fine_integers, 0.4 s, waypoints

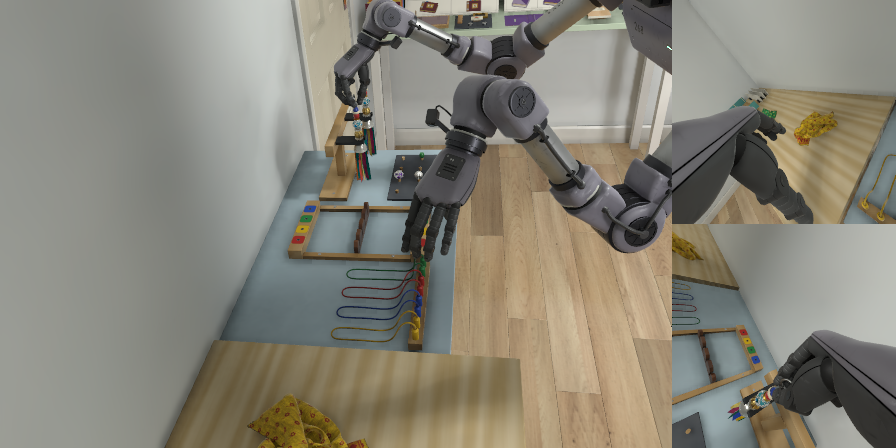R 619 -393 275, 0 0 -100, 94 34 0, 4, tips 15 36 124, 21 53 126, 5 56 125, -12 42 56, -28 40 51. L 560 266 330, 9 0 -100, -67 -74 -6, 96, tips 15 12 123, 26 -105 124, 5 -106 125, -16 -106 122, -40 -102 103. Base. Camera 712 1066 934, 0 -82 -58, -99 8 -11
61933,-39330,27478,-18032,-25683,28,391,1474,3597,12417,2096,5344,12577,500,5632,12515,-1173,4243,5593,-2770,3996,5102,55953,26618,32954,-28906,11280,-1318,9600,1502,1196,12309,2592,-10541,12444,500,-10617,12530,-1612,-10641,12165,-3973,-10203,10318,0,0,0

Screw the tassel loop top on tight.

62268,-39400,27385,-27374,-15421,-38,0,1661,5114,11927,2008,4617,12321,500,5031,12212,-1158,4206,5625,-2749,4003,5095,55972,26627,32968,-28896,11285,-1332,9600,1500,1195,12310,2592,-10540,12445,500,-10616,12531,-1612,-10641,12165,-3972,-10203,10318,7,-9,0
